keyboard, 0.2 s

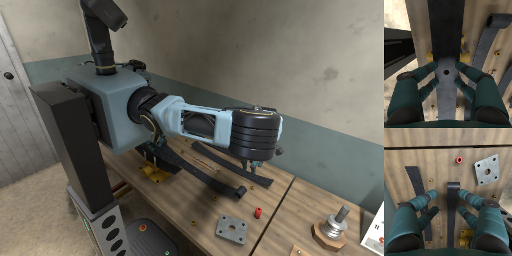R 252 532 585, 0 100 0, -66 0 -75, 38, tips 19 -27 131, 19 27 131, -19 27 131, -19 -27 131. L -174 571 762, 0 100 0, 66 0 75, 30, tips 18 20 131, 19 -26 131, -19 -26 131, -19 20 131. Base. Camera 740, 1 52 85, 100 -2 0

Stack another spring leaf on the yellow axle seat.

R> x1 L> d1 f4 w1 x15
